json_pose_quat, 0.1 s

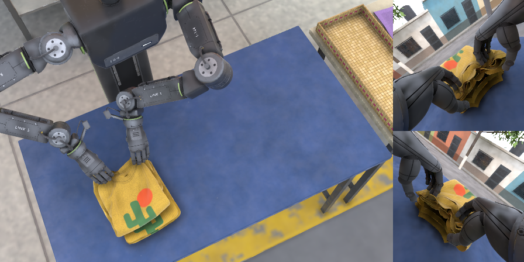R 366 -257 869, 12 21 -97, 97 21 16, 40, tips 13 13 104, 17 65 105, 4 65 105, -11 66 102, -23 67 91. L 368 -154 868, 12 -21 -97, -96 22 -17, 35, tips 13 -17 105, 18 -64 106, 4 -63 105, -11 -62 102, -23 -65 92. Base. Camera 1015 -227 2268, -40 19 -90, 51 86 -4
{"right": {"position": [0.366, -0.257, 0.869], "rotation": [0.019, -0.619, -0.777, -0.118], "gripper": 0.040, "thumb": [0.013, 0.013, 0.104], "index": [0.017, 0.065, 0.105], "middle": [0.004, 0.065, 0.105], "ring": [-0.011, 0.066, 0.102], "little": [-0.023, 0.067, 0.091]}, "left": {"position": [0.368, -0.154, 0.868], "rotation": [0.018, 0.614, -0.780, 0.121], "gripper": 0.035, "thumb": [0.013, -0.017, 0.105], "index": [0.018, -0.064, 0.106], "middle": [0.004, -0.063, 0.105], "ring": [-0.011, -0.062, 0.102], "little": [-0.023, -0.065, 0.092]}, "base": [0.000, 0.000, 0.000]}

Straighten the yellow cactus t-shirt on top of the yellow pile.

{"right": {"position": [0.360, -0.257, 0.883], "rotation": [0.025, -0.616, -0.779, -0.111], "thumb": [0.012, 0.013, 0.104], "ring": [-0.011, 0.067, 0.102], "little": [-0.023, 0.067, 0.092]}, "left": {"position": [0.361, -0.155, 0.883], "rotation": [0.024, 0.615, -0.780, 0.113], "gripper": 0.039, "thumb": [0.013, -0.014, 0.105], "index": [0.018, -0.066, 0.106], "middle": [0.004, -0.066, 0.105], "ring": [-0.011, -0.066, 0.102], "little": [-0.023, -0.068, 0.092]}}
